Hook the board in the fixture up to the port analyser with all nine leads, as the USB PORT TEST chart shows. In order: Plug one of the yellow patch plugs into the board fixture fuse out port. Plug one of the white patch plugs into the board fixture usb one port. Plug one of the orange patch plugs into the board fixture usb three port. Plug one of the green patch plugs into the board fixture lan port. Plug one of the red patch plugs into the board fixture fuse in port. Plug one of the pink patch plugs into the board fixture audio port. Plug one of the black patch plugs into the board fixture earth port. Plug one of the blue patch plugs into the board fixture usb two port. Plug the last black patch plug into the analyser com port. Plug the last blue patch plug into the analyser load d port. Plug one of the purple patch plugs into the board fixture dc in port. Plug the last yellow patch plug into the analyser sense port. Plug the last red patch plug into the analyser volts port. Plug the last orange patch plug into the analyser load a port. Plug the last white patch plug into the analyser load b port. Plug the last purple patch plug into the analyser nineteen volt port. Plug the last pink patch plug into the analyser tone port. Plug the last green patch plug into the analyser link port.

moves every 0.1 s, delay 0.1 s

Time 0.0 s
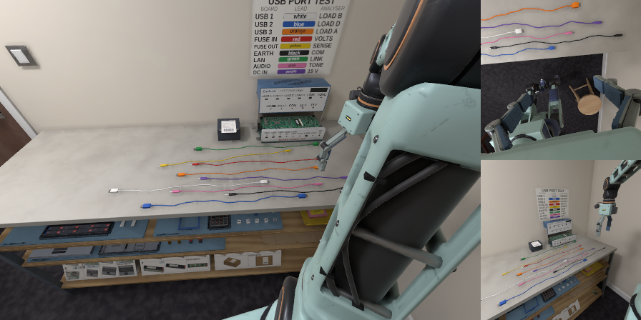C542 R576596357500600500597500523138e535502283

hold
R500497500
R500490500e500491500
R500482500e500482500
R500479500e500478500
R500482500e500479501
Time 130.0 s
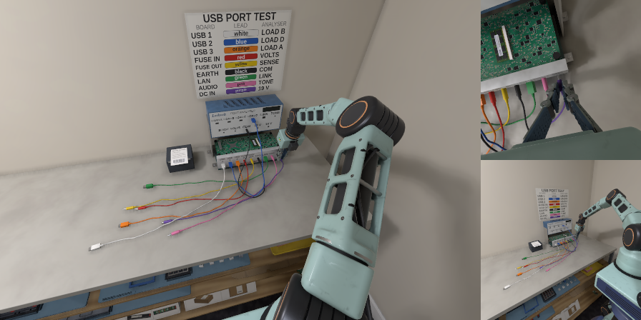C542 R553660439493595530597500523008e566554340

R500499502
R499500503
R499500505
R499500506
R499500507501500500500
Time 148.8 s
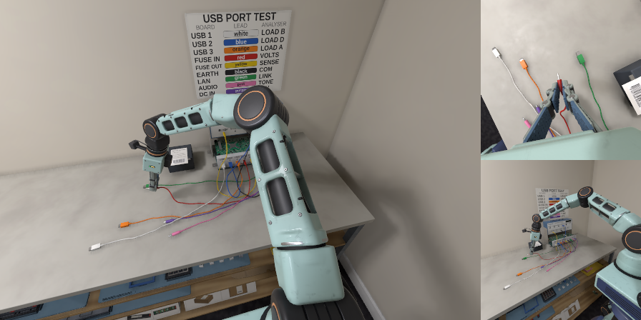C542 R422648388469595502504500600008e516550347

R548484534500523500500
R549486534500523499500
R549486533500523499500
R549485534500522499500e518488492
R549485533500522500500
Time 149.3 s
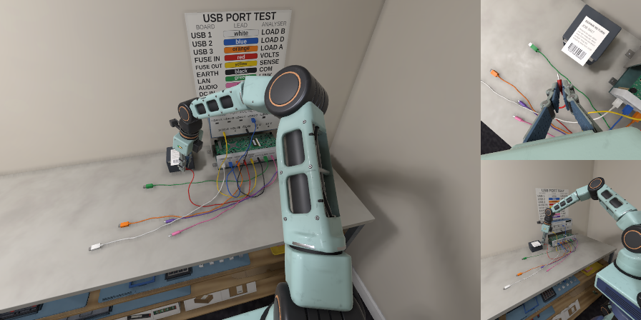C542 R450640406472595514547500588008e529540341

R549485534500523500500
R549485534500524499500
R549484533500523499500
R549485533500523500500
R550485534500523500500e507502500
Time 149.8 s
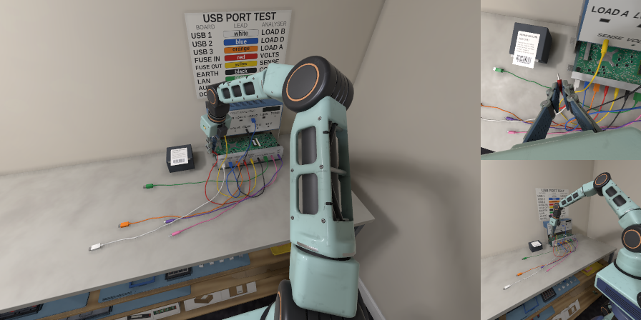C542 R477631424481595524579500561008e536535338

R549489536500523499500e505508505
R544494536500521499500
R529505533501515499500
R514514527501509499500
R504515518
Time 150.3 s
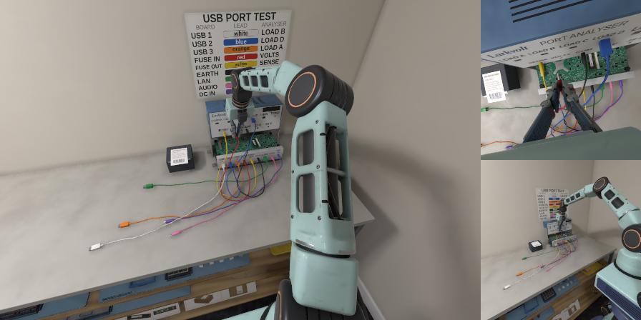C542 R501628443492595529597501525008e536544344

R499511511501501500500
R498505507
R498502505
R499500504
R499500503
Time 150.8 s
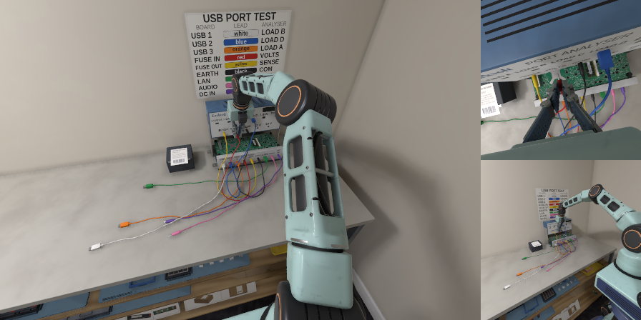C542 R501632448493595530597500523008e534548346

hold
hold
hold
hold
R500500501
R499499502
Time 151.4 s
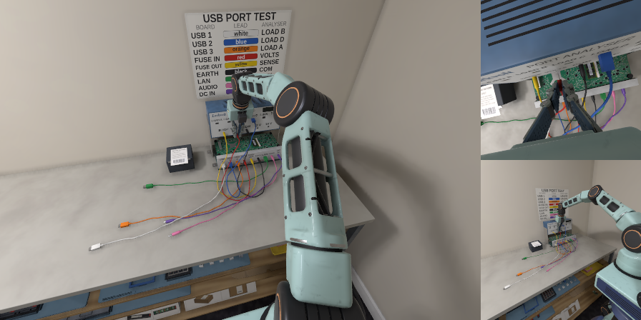C542 R501632449493595530597500523008e534549347

R498499503
R498500505
R499501505
R499500506
R498500506
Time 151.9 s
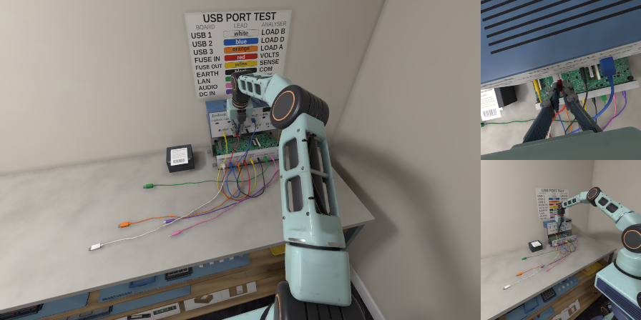C542 R500632451493595530597500523008e532551348

R498500507
R498500507501500500500
R497500508502500500500
R497500508
R497500510502500501500
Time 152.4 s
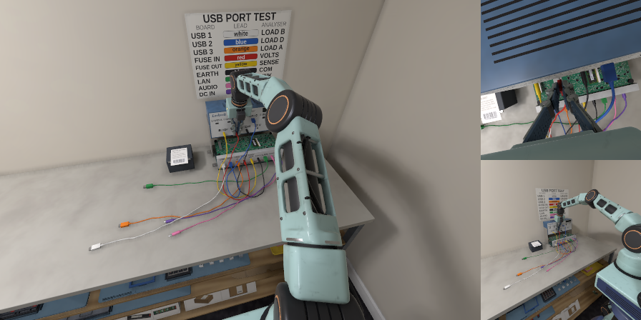C542 R500632454493595530597500523008e530555350

R497500510
hold
R498499506
hold
hold
R499499502
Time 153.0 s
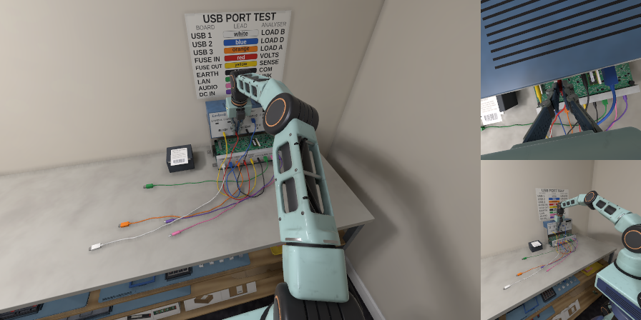C542 R499632455493595530597500523008e529556351

R501500499501500500500
R501500498500500500500
hold
hold
R501500498499500500510
R501500498499500500509
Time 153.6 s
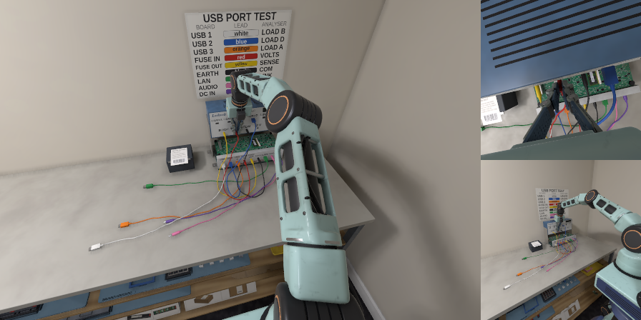C542 R500632454492595531597500523008e530554349

hold
hold
R499493497500499500500
R497479491500498500500
R488475480500493500500
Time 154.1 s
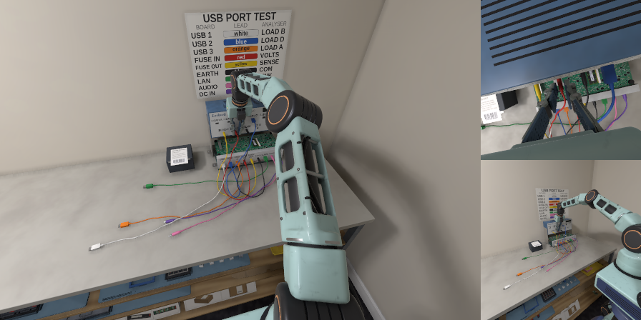C542 R500631453492595530597501523018e531554349

R473484467500487500500
R462499460500482500532
R456508459500480500500e504482488
R455513459499480500500e502490493
R456514460499480500500e498493495
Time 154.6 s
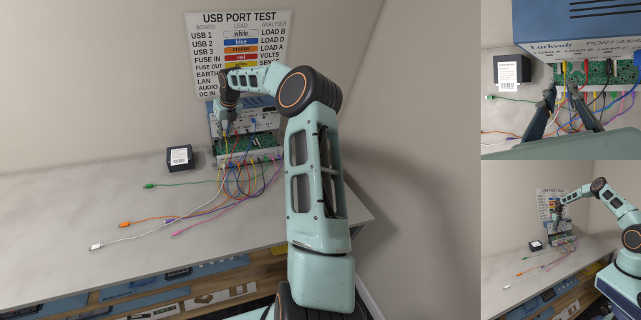C542 R484626437485595528588500547030e533539341

R456514460499480500500e496495497
R455514460500480500500e494498499
R454514460500480500500
R456514460499480500500
R456514459499479500500
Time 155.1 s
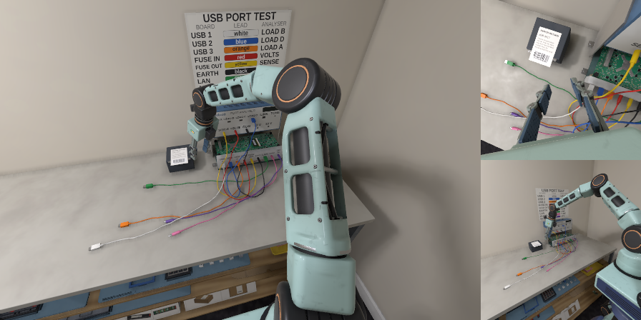C542 R460633415477595521565499576050e530537339

R456514460499480501500
R456514460500480501500
R456514460500480500500
R456514460500480500500e481514508
R456514459499480500500
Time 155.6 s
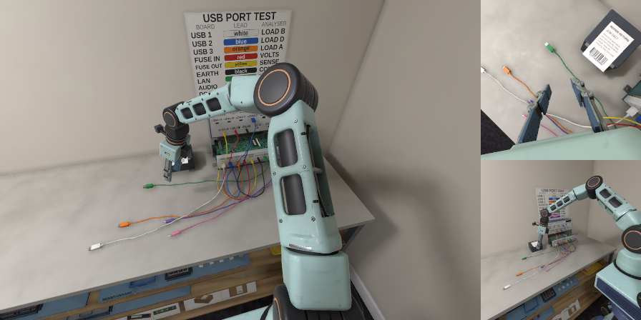C542 R435641394471595510531499595050e521539341

R456515459499480500500
R455514460500480501500
R456515461500481501500
R458518461500482500500
R463522465500485500500
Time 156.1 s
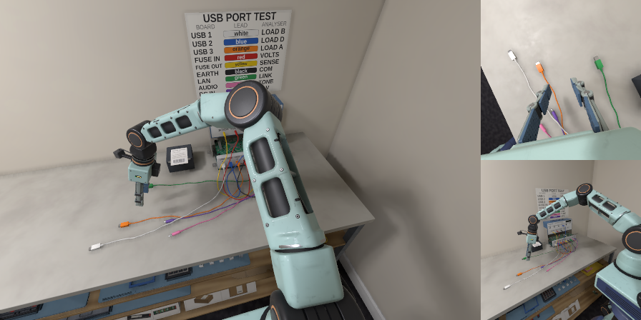C542 R410649372469595498494500600050e507549344

R471524472500490501500
R481522482500495501500
R489517490e490512501
R494511495e496509502
R497506497
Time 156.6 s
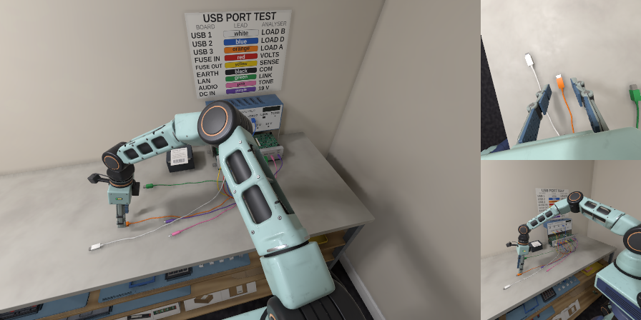C542 R396661359470595493477500597050e495558344

R499502499
R500501499
hold
hold
R501503501500500500475
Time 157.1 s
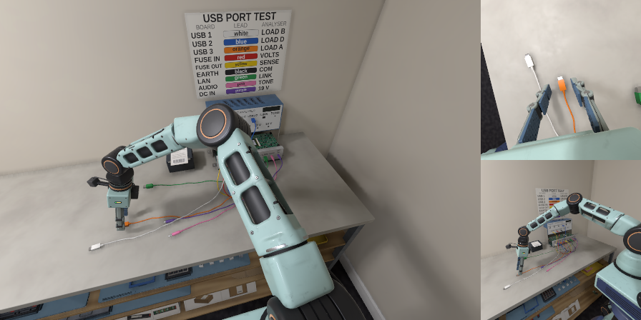C542 R395663358470595493478500597050e494559344

R501506501
R501510501
R500512500500500500484
R500511500
R500507500500500500478
